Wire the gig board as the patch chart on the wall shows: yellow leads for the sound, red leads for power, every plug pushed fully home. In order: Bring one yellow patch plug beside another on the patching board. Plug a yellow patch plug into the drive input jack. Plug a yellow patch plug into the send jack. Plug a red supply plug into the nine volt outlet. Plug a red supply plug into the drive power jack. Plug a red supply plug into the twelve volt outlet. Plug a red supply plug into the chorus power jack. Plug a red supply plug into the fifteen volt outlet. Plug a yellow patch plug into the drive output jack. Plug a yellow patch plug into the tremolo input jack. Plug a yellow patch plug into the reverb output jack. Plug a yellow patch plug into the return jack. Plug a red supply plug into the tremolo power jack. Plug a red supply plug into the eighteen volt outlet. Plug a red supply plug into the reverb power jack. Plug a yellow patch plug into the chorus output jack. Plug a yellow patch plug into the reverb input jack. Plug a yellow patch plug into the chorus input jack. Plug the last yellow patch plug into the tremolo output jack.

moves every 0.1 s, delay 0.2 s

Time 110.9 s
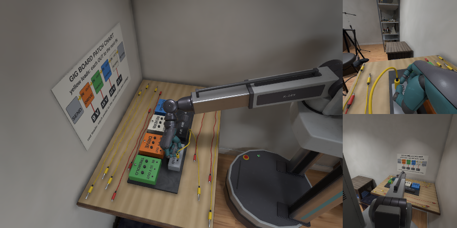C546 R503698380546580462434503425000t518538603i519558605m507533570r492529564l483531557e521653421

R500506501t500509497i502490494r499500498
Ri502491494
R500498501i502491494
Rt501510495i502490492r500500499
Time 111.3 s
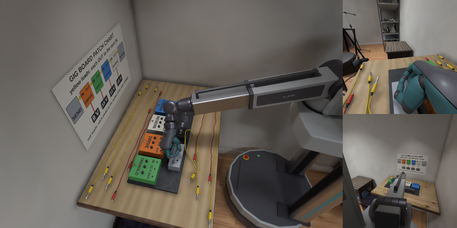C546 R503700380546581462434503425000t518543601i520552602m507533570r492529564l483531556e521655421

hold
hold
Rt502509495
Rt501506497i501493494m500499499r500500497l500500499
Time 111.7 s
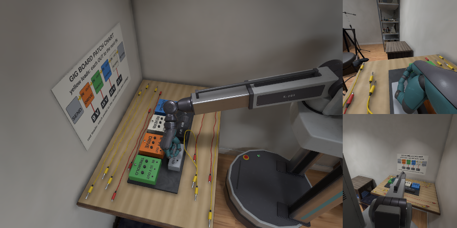C546 R503699380546581462434503425000t517543601i520552602m507533570r492529564l483531556e521654421

R500496501t501500500i501497497m501499498r500499497l500500497
R500488501t500497501i500500499m500500499r500500498l501500500
R500485501t500497501i500500499m500501503r499501501l501500504
Ri500500499m500501506r499501504l501500507
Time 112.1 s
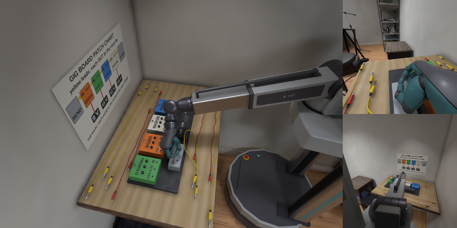C546 R503697380546581462434503425000t518542602i521553602m507532568r492528562l483531554e521652421

R500497501t500501500i500498498m500501508r499501505l501500507
Rt501506497i501494496m500501505
Rt502511494i502490493m500500501r500500499l501500501
R502499499t501509495i500492494r500500498l500501501
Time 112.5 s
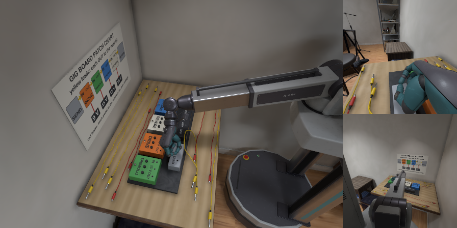C546 R503695380546581462434503425000t518541602i522552601m507533576r492529569l483530561e521650421

R506496494501500500500t500499499i498501499m500501503r500500502l500500502
R508496491503501499500t500488502i499513504m499503508r500500505l500501508
R507498492505504498500t500485503i498519505m499503509r500500506l500501506
R505501494507507498500t500487503i498516504m500502508r500500505l500501504
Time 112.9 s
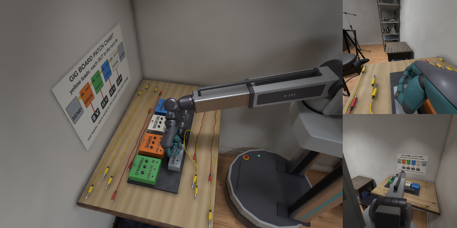C546 R505694377546581464433505426000t517539602i520554601m507534579r492529571l483531563e523649418

R504502495507507497500t500493501m500501505r499501503l500501502
R504502495507507497500i499502500r499501502l500501502
R505502495507508498500i499500500r500501502l500501502
R505502494508508498500i499499500r500501502l500501502
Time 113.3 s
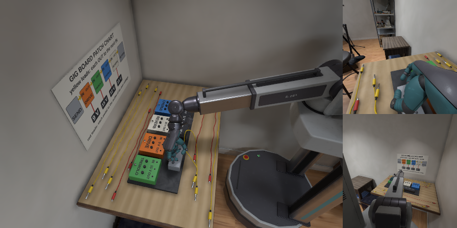C546 R507695375546583467427515434011t517526604i518570605m506536587r491530576l482532567e527646413

R505502494507508498500r500501501
R505503495507508499500t500501500l500500502
R506504495507508500500l500500502
R505504494507509500500l500500501
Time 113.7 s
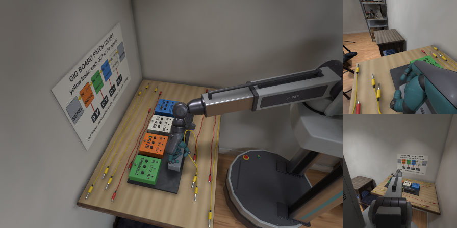C546 R510696372544585471420523445011t517526604i517569605m506536587r491531578l482533569e533644407

R505504494507509500500l500500501
R506504494507509500500
R506504494506509500500
R506505494506509501500
